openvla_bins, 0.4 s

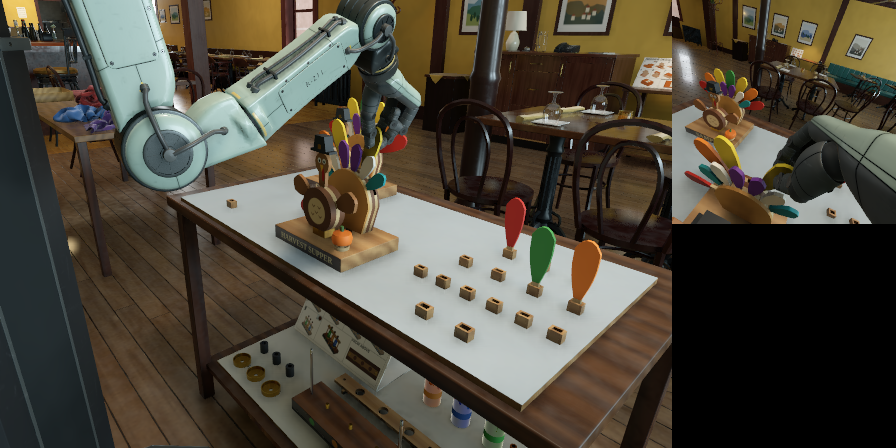R 75 -166 888, -22 76 61, 77 -25 59, 1, tips 19 47 149, 30 67 149, 8 66 150, -14 51 67. Base. Camera 420, 1 -93 -38

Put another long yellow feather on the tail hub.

128 127 127 128 128 128 6 128 113 133 129 135 131 129 136 132 128 128 128 128 128 128
